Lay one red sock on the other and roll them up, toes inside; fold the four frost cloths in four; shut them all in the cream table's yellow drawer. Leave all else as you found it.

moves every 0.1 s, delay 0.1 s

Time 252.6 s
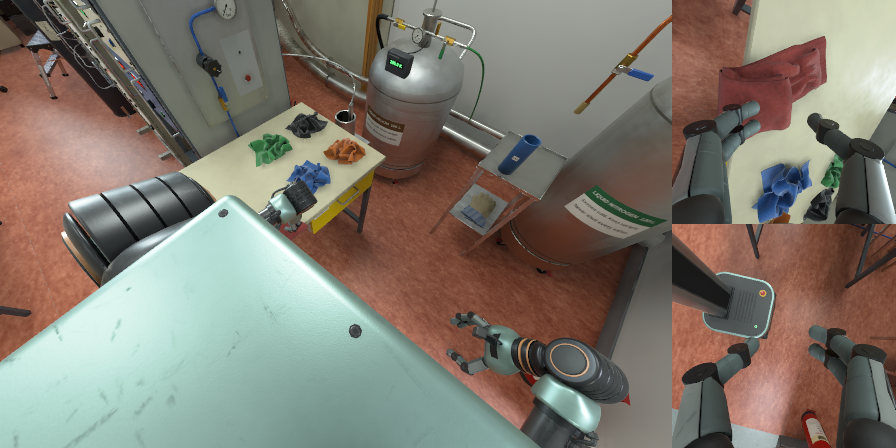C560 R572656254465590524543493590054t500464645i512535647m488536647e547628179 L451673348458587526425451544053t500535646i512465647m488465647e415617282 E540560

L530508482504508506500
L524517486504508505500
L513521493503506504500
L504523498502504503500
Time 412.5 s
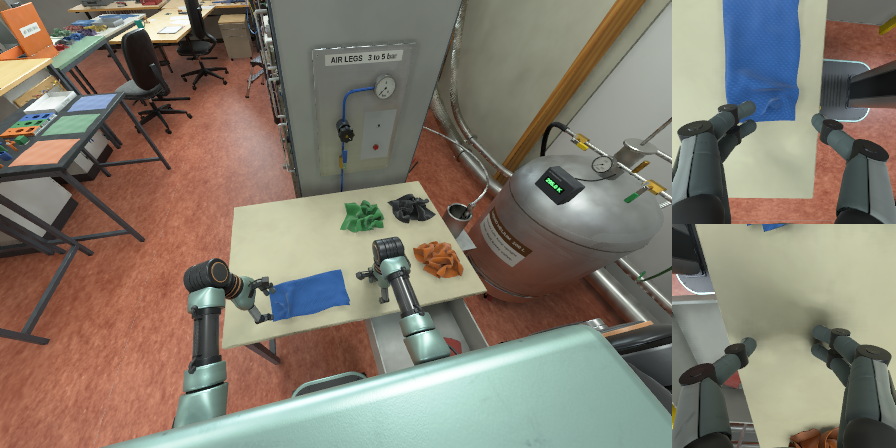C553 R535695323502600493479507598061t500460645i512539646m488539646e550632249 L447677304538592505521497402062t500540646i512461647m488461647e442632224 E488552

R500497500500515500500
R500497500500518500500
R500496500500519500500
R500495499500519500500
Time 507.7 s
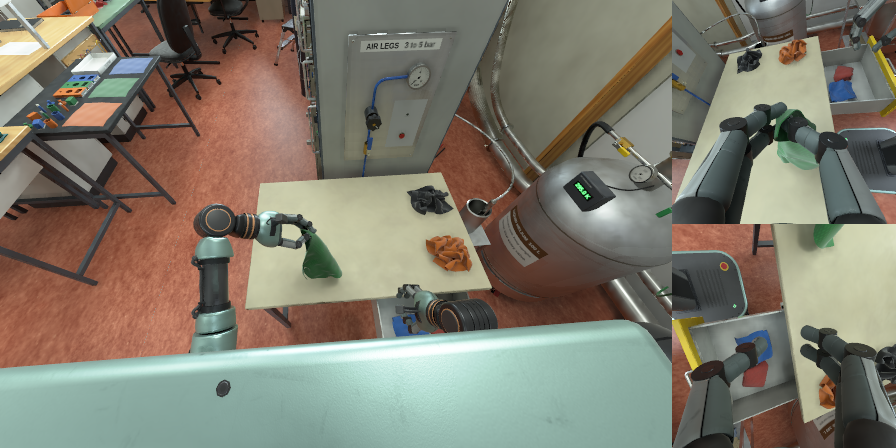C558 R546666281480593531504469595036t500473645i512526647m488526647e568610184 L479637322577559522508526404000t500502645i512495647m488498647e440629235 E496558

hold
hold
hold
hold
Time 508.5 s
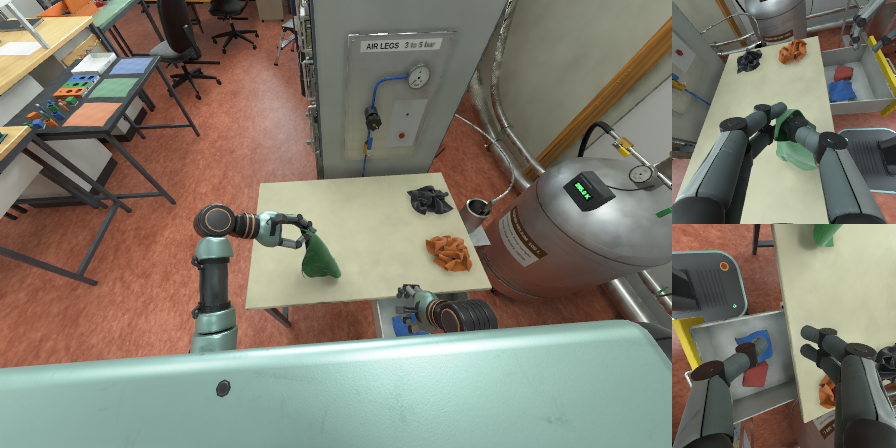C558 R546665281480593531504469595036t500473645i512526647m488526647e568610184 L479637322577559522508526404000t500502645i512495647m488498647e440629235 E496558

hold
hold
hold
hold
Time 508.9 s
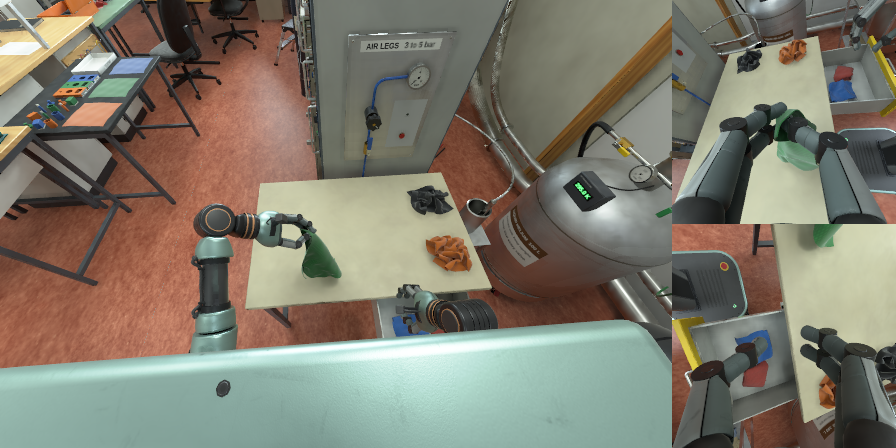C558 R546665281480593531504469595036t500473645i512526647m488526647e568610184 L479637322577559522508526404000t500502645i512495647m488498647e440629235 E496558

hold
hold
hold
hold
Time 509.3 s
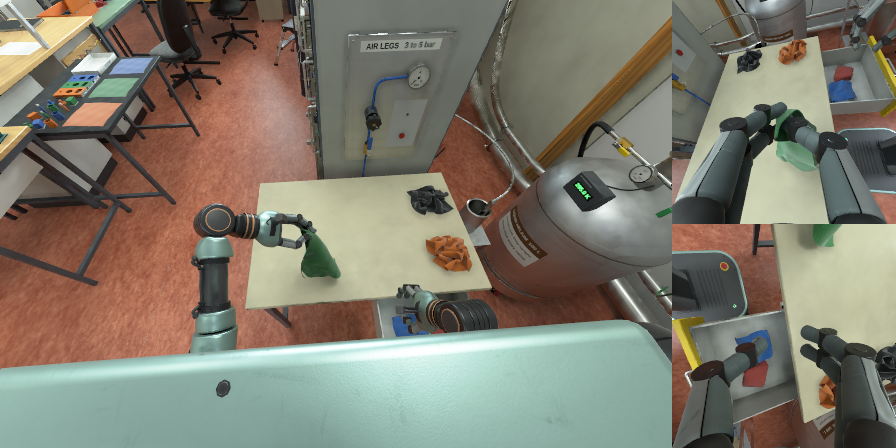C558 R546665281480593531504469595036t500473645i512526647m488526647e568610184 L479637322577559522508526404000t500502645i512495647m488498647e440629235 E496558

hold
R499501504500499503500t500497500i500503500m500503500 L499499499497498499500
R499503509499497506500 L498498499494496499500
R500505514498496509500 L498498500492494498500
R500507517497495512500 L498498501490492497500
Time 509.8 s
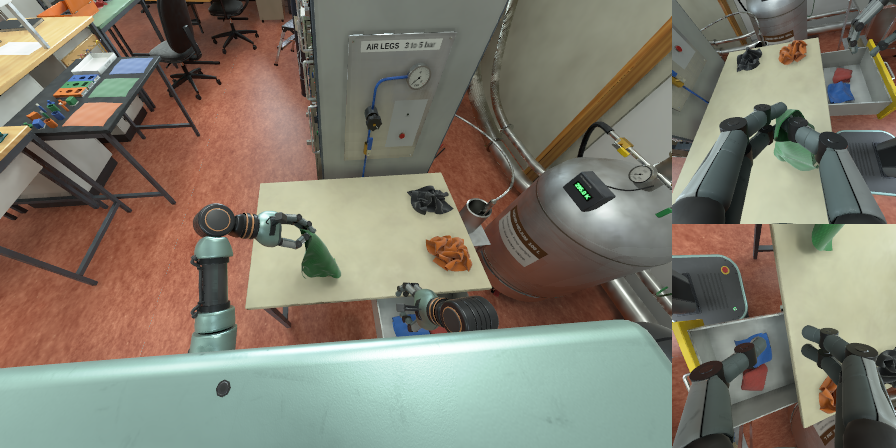C558 R545666283476592530503470595040t500471645i512528647m488528647e575611187 L479637322577559522511522403000t500502645i512495647m488498647e440629235 E496558

R499507519497495513500 L498498500489492497500
R498507519498494513500 L497498499489491497500
R496507518498495513500 L497498499490492497500
R495507517498495513500 L496498498489492497500
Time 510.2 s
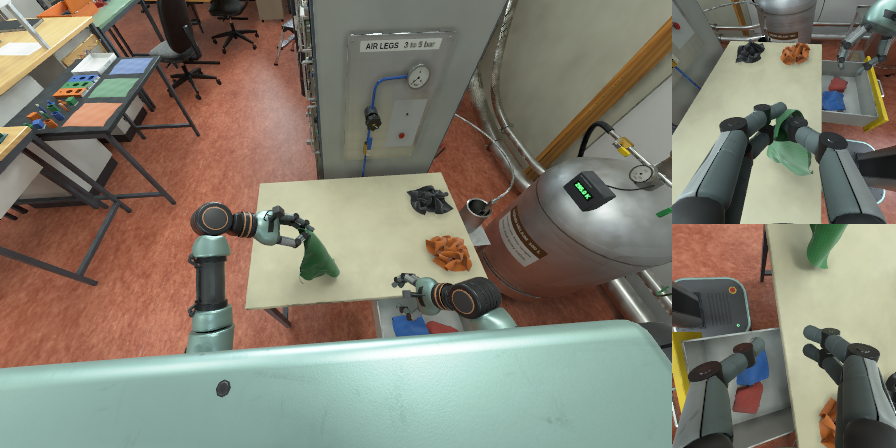C558 R544669289459588524501474597042t500470645i512529647m488529647e592612200 L478636322577560522522508403000t500502645i512495648m488498646e438629235 E496558

R495506517498495513500 L497498498489492497500
R495506517498494512500 L497498499490491497500
R495507518497494512500 L498498499490491496500
R494507517497495513500 L498498499489492496500
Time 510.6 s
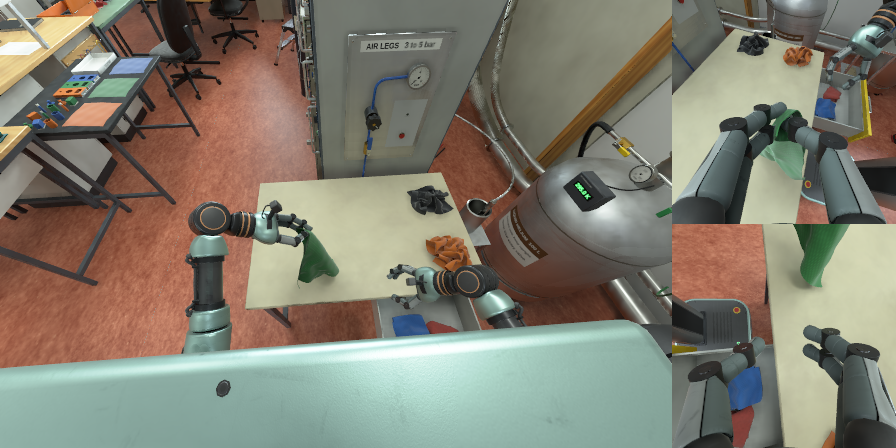C558 R542672297442580518498477597042t500470645i512529647m488529647e597615211 L477636322577560522533492406000t500501645i512495648m488499646e437629235 E496558

R494507517497497513500 L498499499489492497500
R493507516497499513500 L498499499489492497500
R492507516496501513500 L498498498489491497500
R491506515496501512500 L498498498490492497500
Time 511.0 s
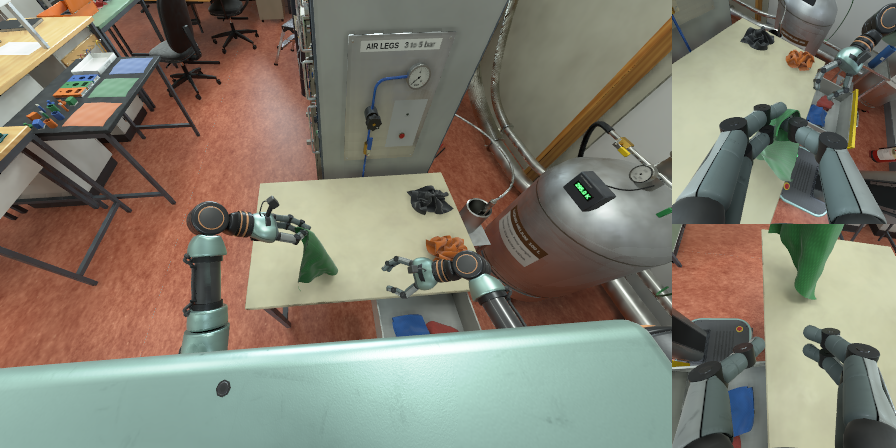C558 R539675304428568511497481598042t500470645i512529647m488529647e593620221 L476635322577560522543476413000t500501645i512495648m488499646e436629235 E496558

R489506516496501513500 L498498498490492497500
R488507516496501513500 L499499499489492497500
R486507516496501513500 L499498499489491497500
R486507515496501512500 L499498499490492497500
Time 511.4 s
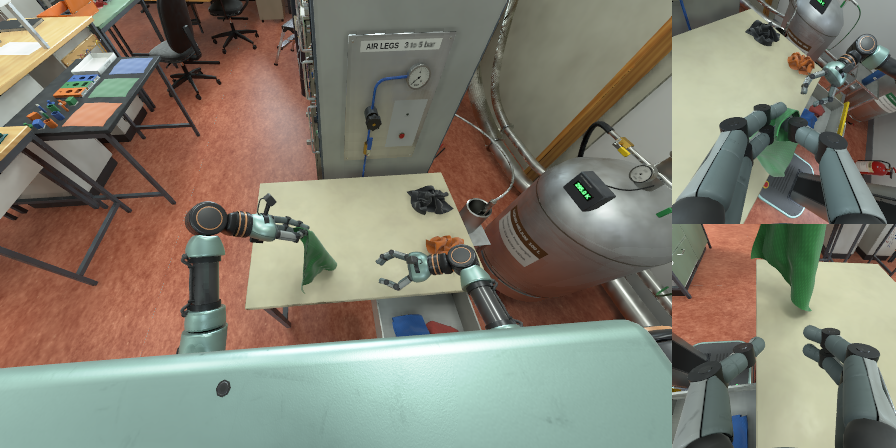C558 R535678311416554508501487599042t500470645i512529647m488529647e587624230 L476635322577560522551462423000t500501645i512495648m488499646e435629235 E496558

R485507515496501512500 L499498499490492497500
R484507515496501513500 L499499499489492496500
R484507514496501513500 L499499499489491496500
R484507514496501512500 L498499499490492497500
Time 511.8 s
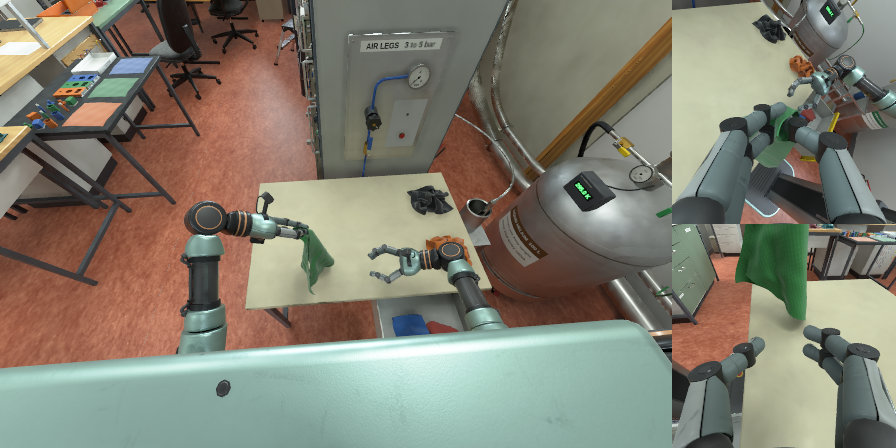C558 R529681318408538506504494600042t500470645i512529647m488529647e580626241 L476635322577560522558449436000t500501645i512495648m488499646e434629235 E496558

R486505511496501509500 L499498498492493498500
R490503507497500507500 L499498498494496498500
R495501503 L500499498497498499500
L500499499499499500500
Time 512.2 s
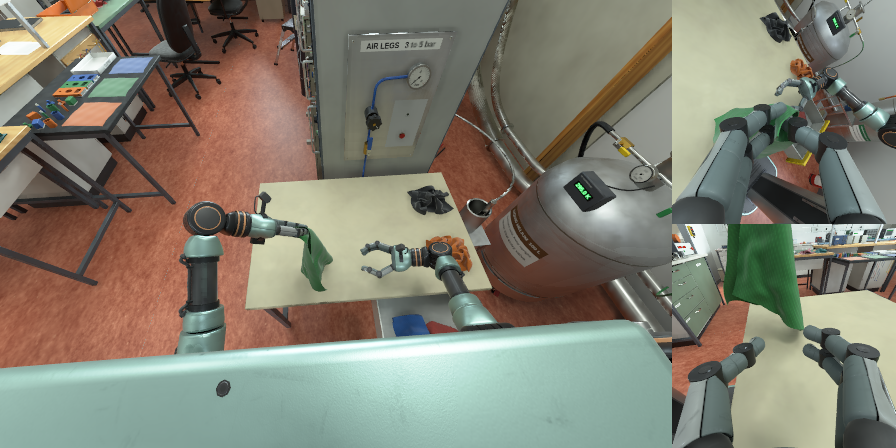C558 R523683322403525506506500600042t500470645i512529647m488529647e574626251 L475634322577559522561440449000t500501645i512495648m488499646e434629235 E496558

hold
hold
hold
hold
